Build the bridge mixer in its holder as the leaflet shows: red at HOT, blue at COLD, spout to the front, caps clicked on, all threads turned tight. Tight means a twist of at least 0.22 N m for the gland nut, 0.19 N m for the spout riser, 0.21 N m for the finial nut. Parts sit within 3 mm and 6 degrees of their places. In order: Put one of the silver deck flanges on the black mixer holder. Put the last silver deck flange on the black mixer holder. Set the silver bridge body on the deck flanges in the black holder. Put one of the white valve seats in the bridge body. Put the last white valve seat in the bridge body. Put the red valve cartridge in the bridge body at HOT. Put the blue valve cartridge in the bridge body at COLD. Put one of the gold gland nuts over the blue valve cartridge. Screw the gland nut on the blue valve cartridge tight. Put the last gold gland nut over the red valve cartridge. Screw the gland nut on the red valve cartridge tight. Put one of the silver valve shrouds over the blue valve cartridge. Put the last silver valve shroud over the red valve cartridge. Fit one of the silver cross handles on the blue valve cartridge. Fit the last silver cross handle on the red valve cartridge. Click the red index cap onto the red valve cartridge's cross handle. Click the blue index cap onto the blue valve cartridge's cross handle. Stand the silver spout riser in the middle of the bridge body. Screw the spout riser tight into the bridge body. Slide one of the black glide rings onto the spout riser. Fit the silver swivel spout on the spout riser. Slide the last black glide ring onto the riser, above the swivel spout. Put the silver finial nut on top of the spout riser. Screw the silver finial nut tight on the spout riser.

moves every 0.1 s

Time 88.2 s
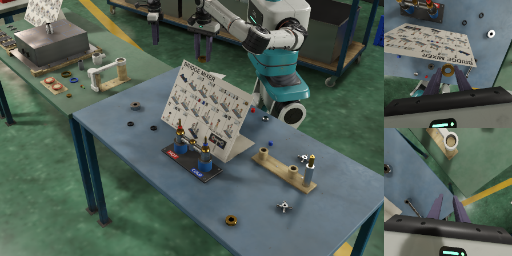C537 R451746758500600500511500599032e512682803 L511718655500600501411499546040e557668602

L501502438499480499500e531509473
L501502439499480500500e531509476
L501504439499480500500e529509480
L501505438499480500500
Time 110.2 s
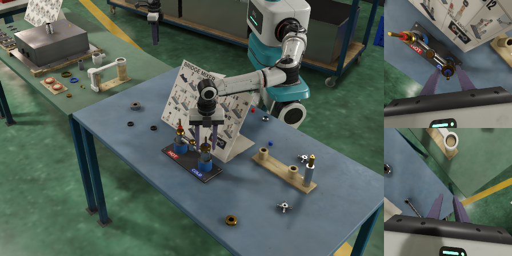C537 R451746758500600500511500599032e512681803 L512765564500600500599500514051e585690583

L500500500500442500500
L500500500500442500500
L500500500500441500500e500496501
L500500500500441500500
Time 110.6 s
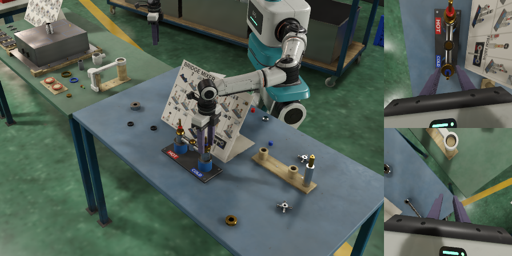C537 R451746758500600500511500599032e512681803 L512765564500600500551500586051e585689583

L500499500500446500478
L500500500500465500500
L500500500500485500500
hold
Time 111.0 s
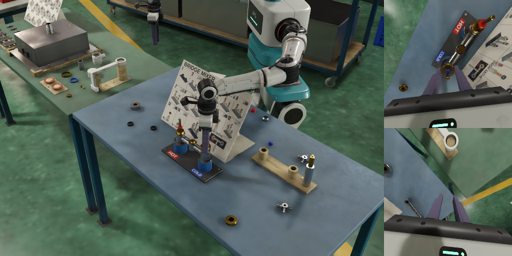C537 R451746758500600500511500599032e512681803 L512764564500600500509500600039e585689583

hold
hold
hold
L500500500500524500500
L500500500500548500500
